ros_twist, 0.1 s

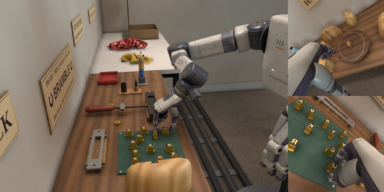R 528 -106 34, 0 0 -100, 97 -24 0, 18, tips 15 24 124, 15 70 126, 6 44 74, -10 40 66, -21 39 60. L 490 400 271, 0 0 -100, -100 0 0, 96, tips 15 12 123, 21 -106 124, 4 -106 125, -13 -107 122, -28 -104 102. Base. Camera 818 654 539, -25 -87 -42, -96 29 -3

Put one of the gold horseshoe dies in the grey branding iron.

right_twist: {linear: {x: 0.000, y: 0.000, z: 0.000}, angular: {x: 0.00, y: 0.00, z: 0.00}}
right_gripper: {position: 0.012}
right_thumb: {thumb_x: 0.002, thumb_y: 0.061, thumb_z: 0.000}
right_index: {index_x: 0.003, index_y: -0.074, index_z: 0.000}
right_middle: {middle_x: 0.000, middle_y: 0.000, middle_z: 0.000}
right_ring: {ring_x: 0.000, ring_y: 0.000, ring_z: 0.000}
right_little: {little_x: 0.000, little_y: 0.000, little_z: 0.000}
left_twist: {linear: {x: 0.000, y: 0.000, z: 0.000}, angular: {x: 0.00, y: 0.00, z: 0.00}}
left_gripper: {position: 0.096}
left_thumb: {thumb_x: 0.000, thumb_y: 0.000, thumb_z: 0.000}
left_index: {index_x: 0.000, index_y: 0.000, index_z: 0.000}
left_middle: {middle_x: 0.000, middle_y: 0.000, middle_z: 0.000}
left_ring: {ring_x: 0.000, ring_y: 0.000, ring_z: 0.000}
left_little: {little_x: 0.000, little_y: 0.000, little_z: 0.000}
cmd_vel: {linear: {x: 0.000, y: 0.000}, angular: {z: 0.00}}
